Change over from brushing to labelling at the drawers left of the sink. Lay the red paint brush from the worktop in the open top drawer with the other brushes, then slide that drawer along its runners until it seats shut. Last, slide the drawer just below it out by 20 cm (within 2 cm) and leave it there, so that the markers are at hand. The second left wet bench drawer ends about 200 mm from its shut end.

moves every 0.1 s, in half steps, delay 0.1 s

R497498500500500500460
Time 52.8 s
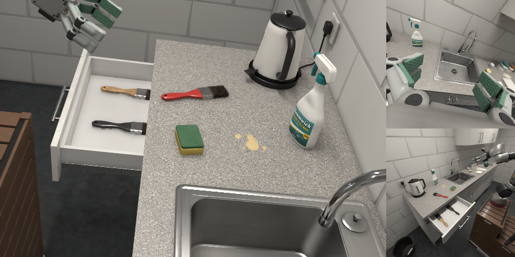C539 R476620466587547484487491401112

R500502507502500501460
R506510516500498503460
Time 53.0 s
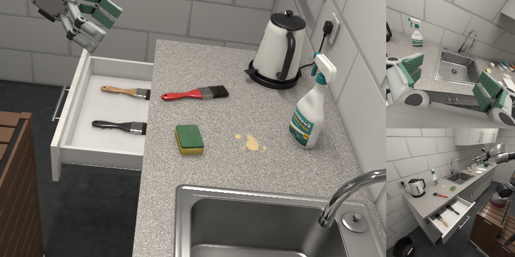C539 R476621466587548484487492401110

R516526533503498507460
R525544552505496511466
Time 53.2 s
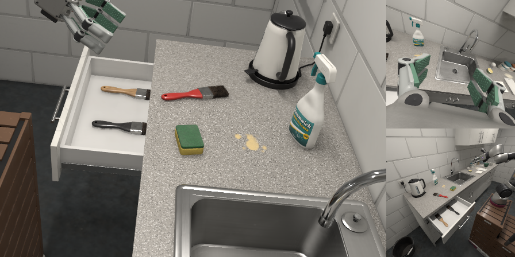C539 R478623469586550486488492401072

R533558568506494512500
R537564575505494513500
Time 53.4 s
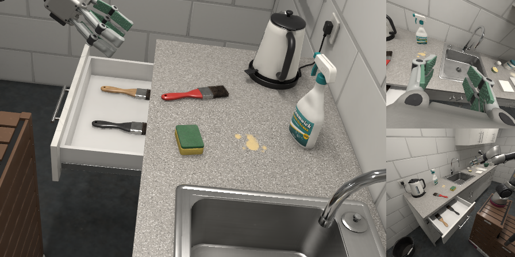C539 R480628474584553487489493401064

R539566579505494513500
R538564581506492512500
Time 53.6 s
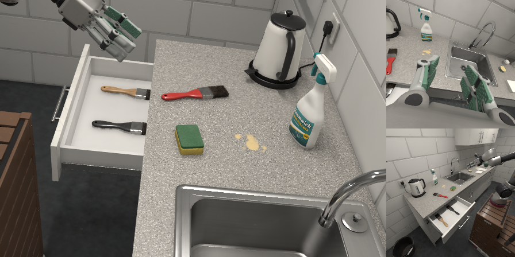C539 R486637485581558490492495400060

R537562583506492509500
R537562583505490506500
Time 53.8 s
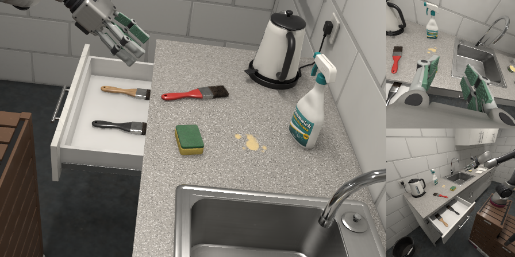C539 R490644493579561494494497400060

R539562584504490505500
R539560584502490504500
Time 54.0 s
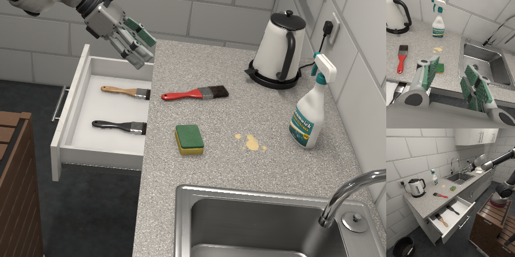C539 R495651502578563497498498400060

R538560585502488501500
R538558585502486501500
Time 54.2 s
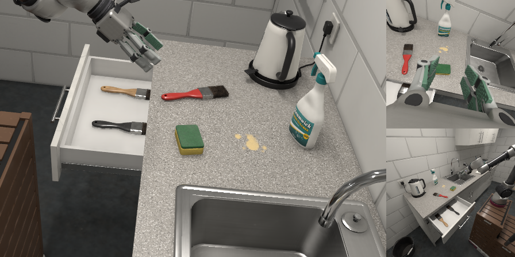C539 R499658511577564499501498400060

R539558587502486501500
R540558585503486500500
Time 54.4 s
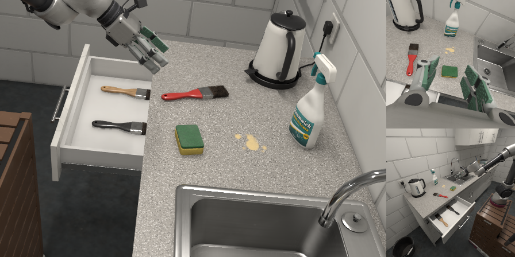C539 R503665520576565503506498400060

R539558584503484500500
R539558584503484500500
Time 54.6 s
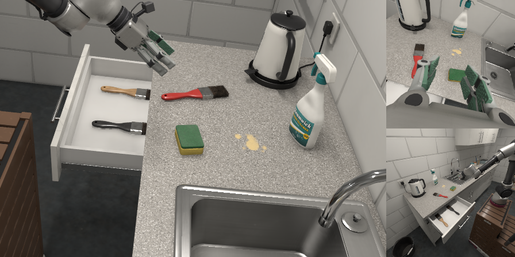C539 R508672529576565507511498401060

R539560584503484500500
R539562584503482500500
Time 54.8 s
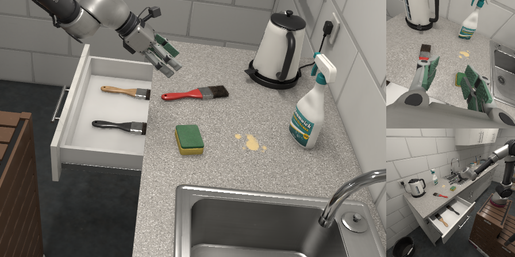C539 R511677536576565510514499401060

R538562581503482500500
R538564578503482500500
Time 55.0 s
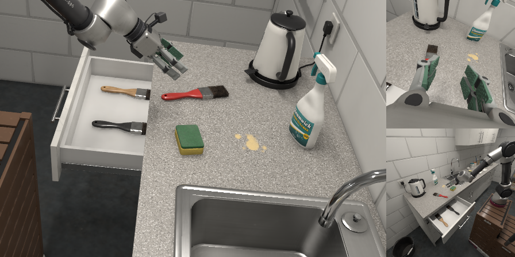C539 R516686547575565516522499402060

R538566574501482498500
R539570569501484498500
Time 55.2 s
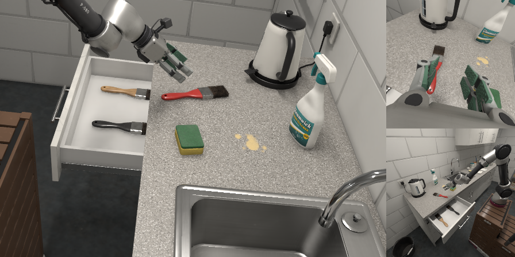C539 R520694555574565520527499404060

R534570556503486500500
R528564540503490500500
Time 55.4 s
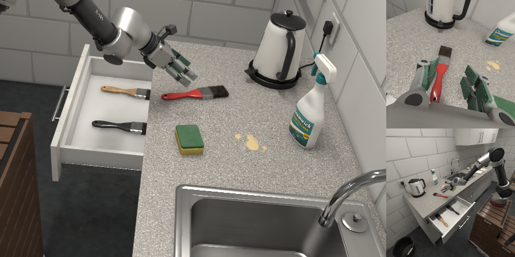C539 R524702561572565524532499405060

R519548521
R511532508
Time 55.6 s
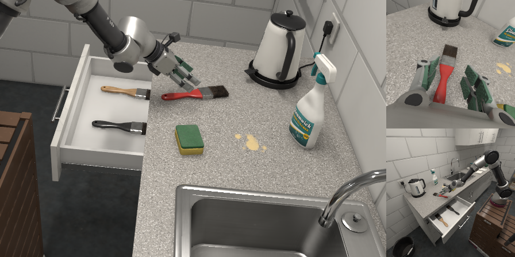C539 R527709564572565525533499406060

R506514502
hold
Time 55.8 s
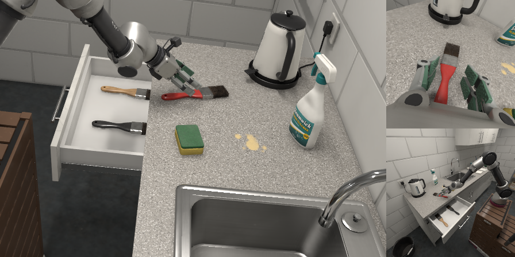C539 R528711565572564525533500406060

hold
hold
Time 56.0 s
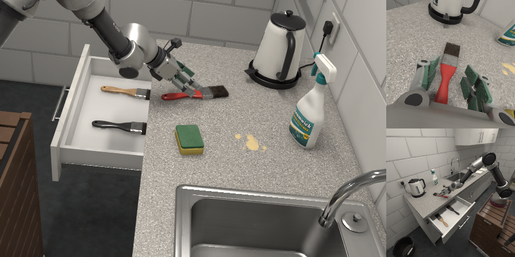C539 R528711565572564526534500406060

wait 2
R497494498
hold
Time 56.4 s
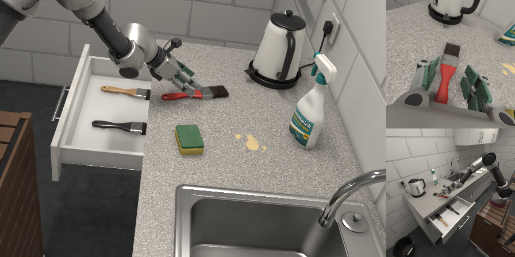C539 R528711564572564526534500406060

R497494498
hold
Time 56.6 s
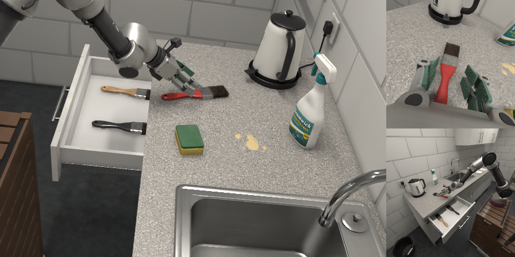C539 R527710564572564526534500406060

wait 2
R497500500
R496506499
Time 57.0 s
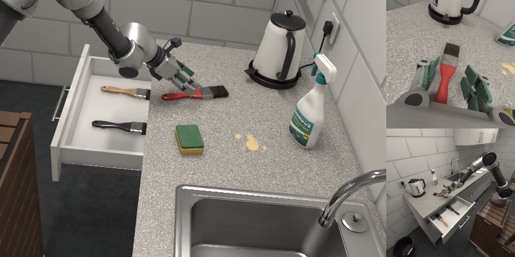C539 R527711564572564526534500406060

R494508501
R494508501
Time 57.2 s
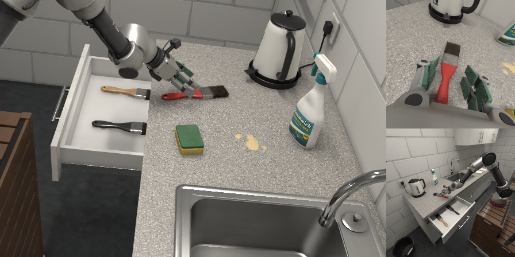C539 R527712564572564526534500406060

R494506501
R493506500
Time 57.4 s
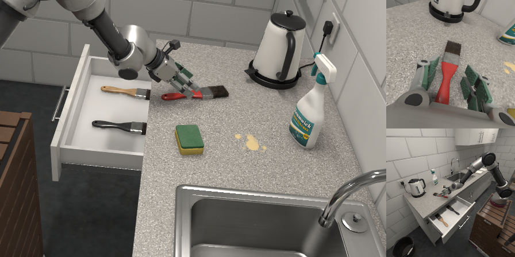C539 R527713565572564526534500406060

R494506501
R497508500
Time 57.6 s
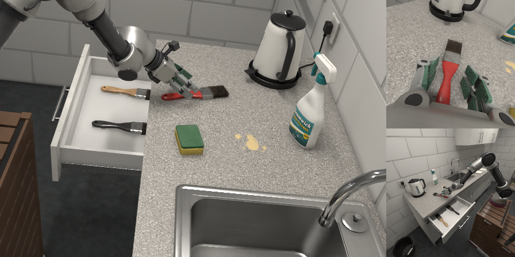C539 R526714565572564526534500406060

R498508499
R500508497
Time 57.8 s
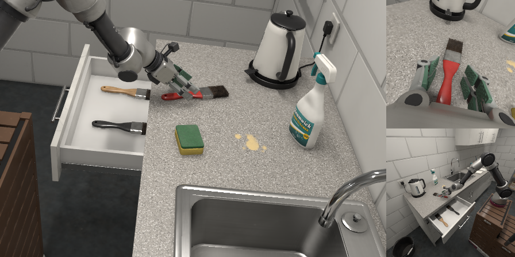C539 R526715565572564526534500406060

R498508499
R498508499
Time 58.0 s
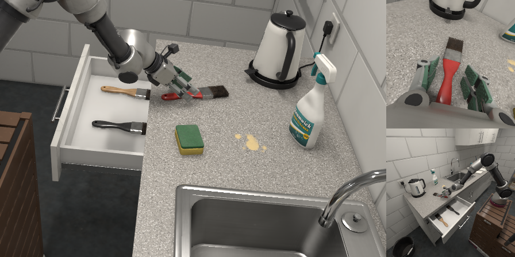C539 R526717565572564526534500406060

R498508499
R498508499
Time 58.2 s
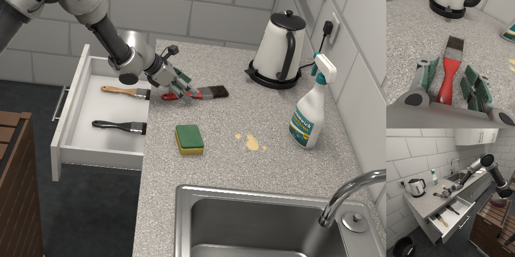C539 R526718565572564526534500406060

R498508499
R498496499
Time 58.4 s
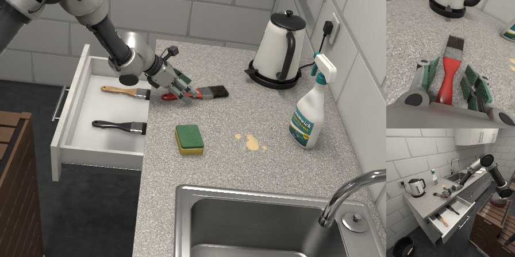C539 R526718565572564526534500406060

hold
hold
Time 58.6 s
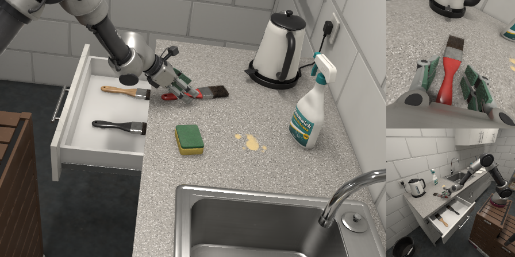C539 R526718565572564526534500406060

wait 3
R497494498
R497492498500498500460
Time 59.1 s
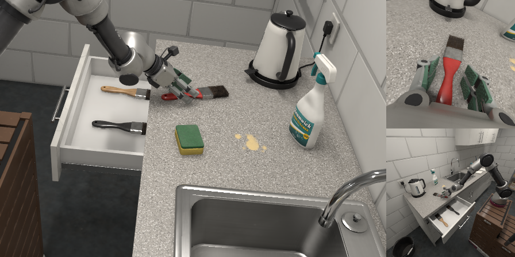C539 R526718565572564526534500406060

R498494499500500500460
R500496500500500500460
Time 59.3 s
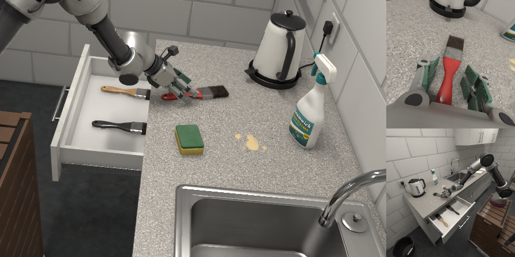C539 R526718565572564526534500406060

R497496500
hold
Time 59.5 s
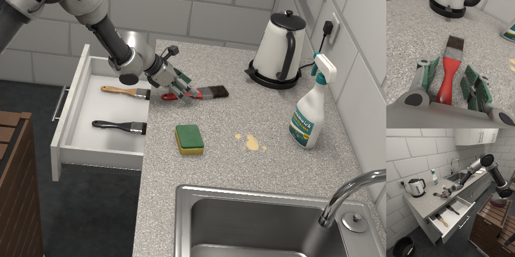C539 R526718565572565526534500406060

R498496499501500498460
R498496499501500498468
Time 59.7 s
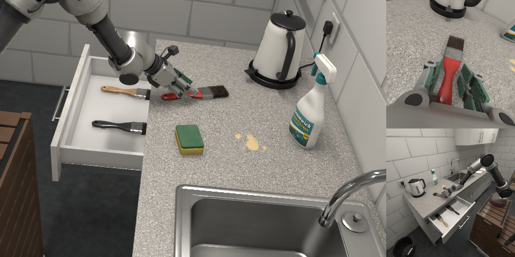C539 R526718565572564526534500406023

R498496499500500500500
hold
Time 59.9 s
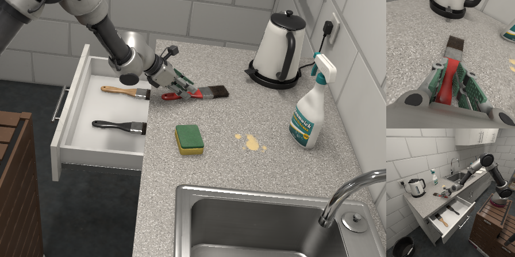C539 R526718565572564526534500406023

hold
hold
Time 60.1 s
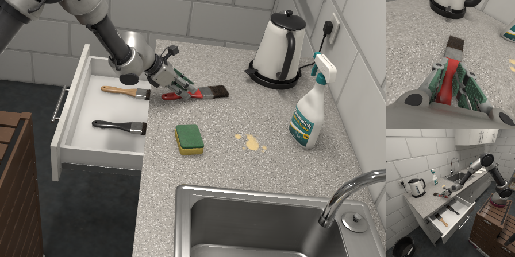C539 R526718565572564526534500406022

R498486499
R498472499
R497456498
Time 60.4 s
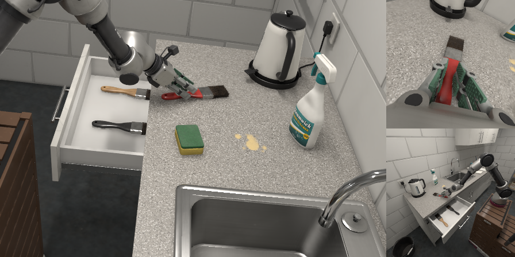C539 R526716565572564526534500406022

R497450498
R498454499
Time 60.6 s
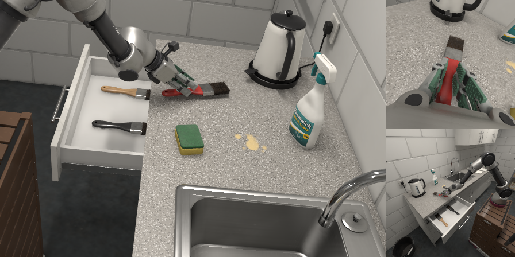C539 R526711565572564526534500406022

R498466499
R498480499
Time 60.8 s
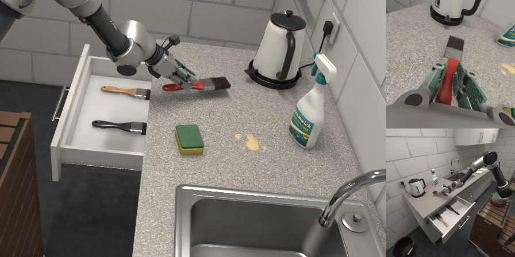C539 R526707565572564526534500406022

hold
hold
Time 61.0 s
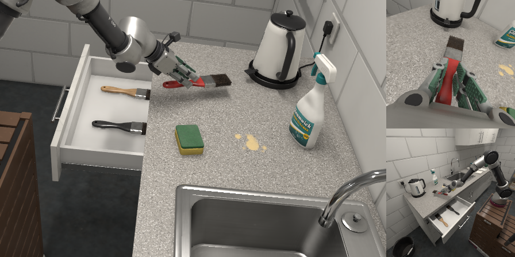C539 R526706565572564526534500406022

hold
hold
R485496504
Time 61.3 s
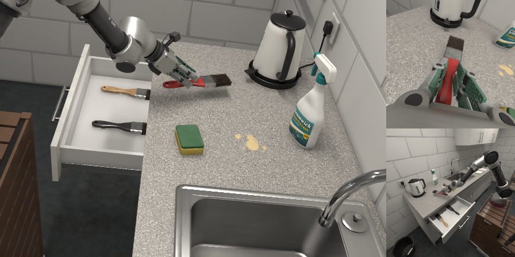C539 R526706565572564526534500406022

R470496508500498497500
R444496517499494494500
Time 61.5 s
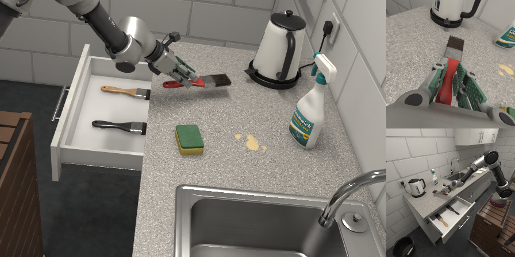C539 R524706566572564526534500406022

R421498525499492494500
R405500531502490494500
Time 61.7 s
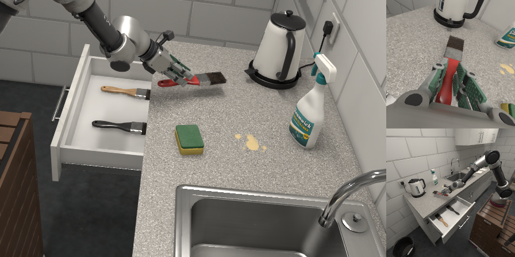C539 R518706568573563528537499407022

R398504530502488494500
R393504530502486494500
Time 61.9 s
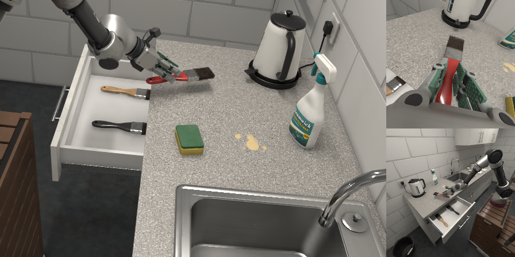C539 R507707571573561531540498408022

R392506531501486496500
R392510531502486497500
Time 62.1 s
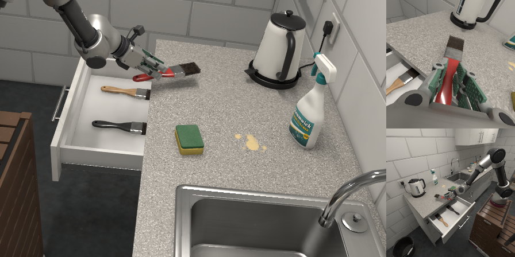C539 R496707574573559535545498411022

R395514531501486498500
R396520529500484500500
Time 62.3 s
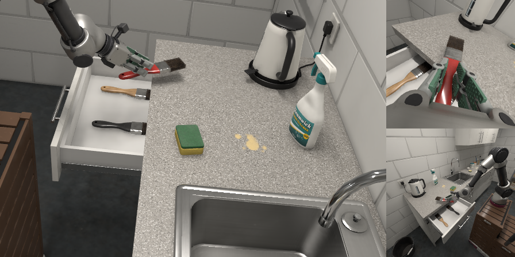C539 R484709578572558539549498413022

R398530530500486500500
R409546528499488504500
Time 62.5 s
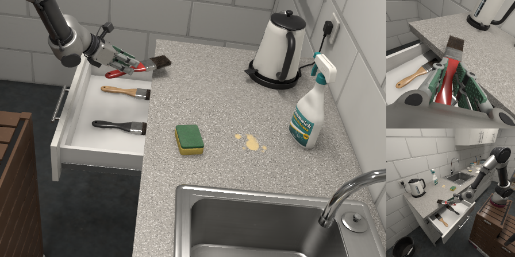C539 R473712581570558542554497416022

R425562526496494509500
R459578523494504513500
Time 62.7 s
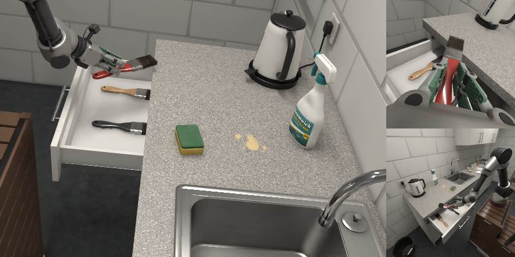C539 R466716583568559544556497417022

R494588518491514513500
R532580510495522511500
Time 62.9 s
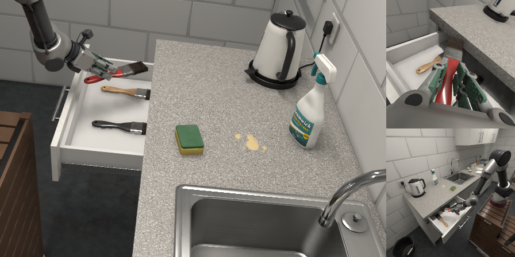C539 R461727586565564540554498416022

R560562506499530504500
R582546499501536498500
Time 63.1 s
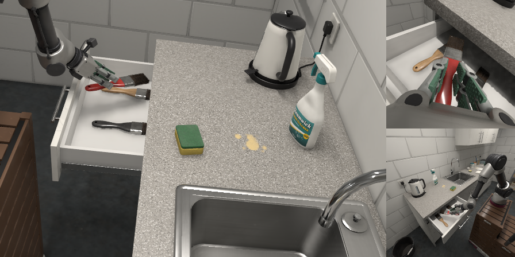C539 R464734587566567535549498413022

R591536496502538494500
R596532492503538492500
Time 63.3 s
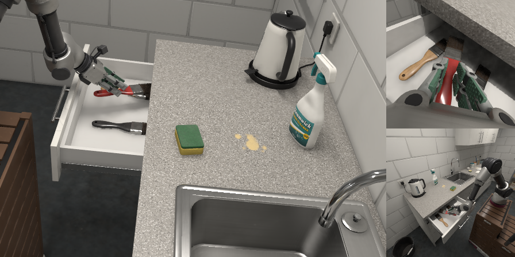C539 R473739588570567526537498407022

R596532492503536495500
R583534493504528498500
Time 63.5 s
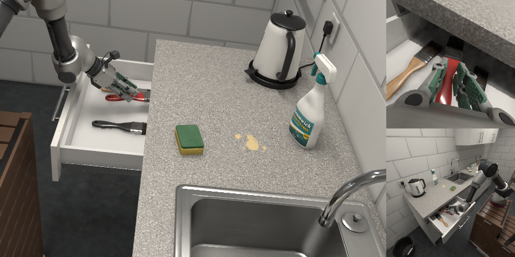C539 R483743587574565517524498403022

R565532495504520498500
R541524495
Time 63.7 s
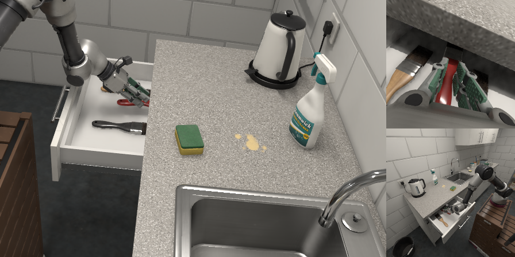C539 R492748587575565509513499401022

R518516498
R506508499
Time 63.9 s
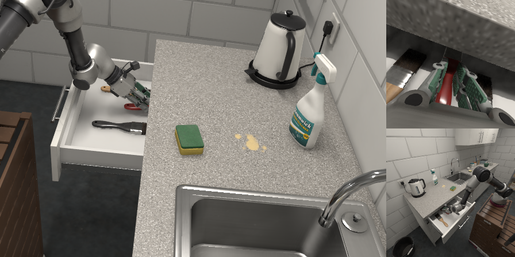C539 R498752586576564507509500400022

R501500498
hold
